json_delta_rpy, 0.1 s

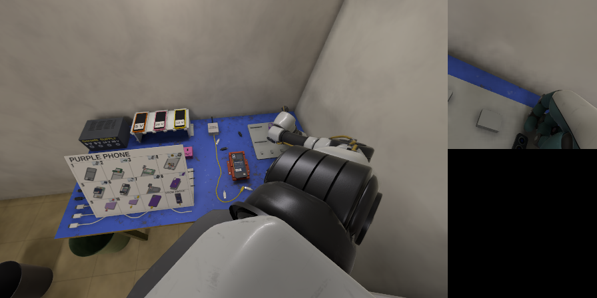R 139 -693 8, 6 -6 -100, -79 -61 -1, 17, tips 17 24 106, 17 70 107, 6 44 74, -10 40 66, -21 39 60. Base. Head -47 55. Camera 39 -59 735, 39 -41 -82, -73 -68 0

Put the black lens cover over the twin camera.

{}
